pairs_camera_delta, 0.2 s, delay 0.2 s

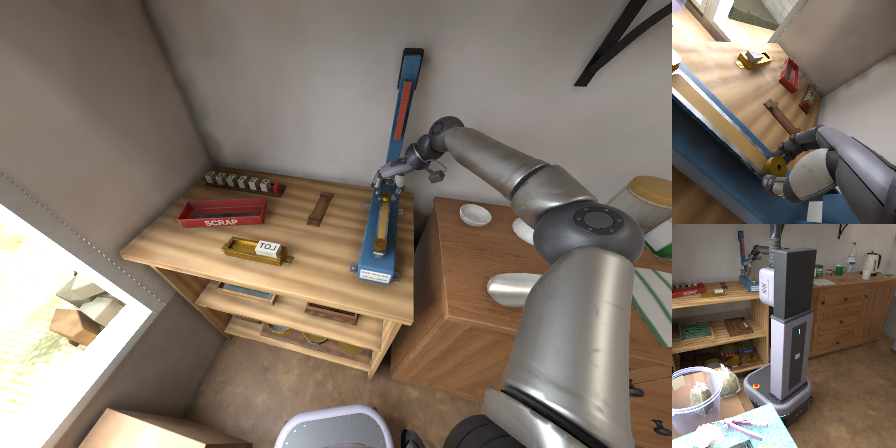R 138 -77 610, 1 70 71, -95 -21 23, 21, tips 13 22 104, 21 55 105, 5 56 105, -8 34 50. Base. Head -7 46. Camera 1282, 0 -70 -72

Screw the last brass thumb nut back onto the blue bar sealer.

position x=-1 y=+0 z=+0 rotation rx=+0.5 ry=+38.1 rz=+39.6 grip=-15 thumb thumb_x=+1 thumb_y=+17 thumb_z=-5 index index_x=-2 index_y=-9 index_z=-3 middle middle_x=+0 middle_y=-7 middle_z=-3 ring ring_x=+0 ring_y=+1 ring_z=-3 | base forward=+0 left=+0 turn_left=+0.0 | head pan=-0.1 tilt=+0.0
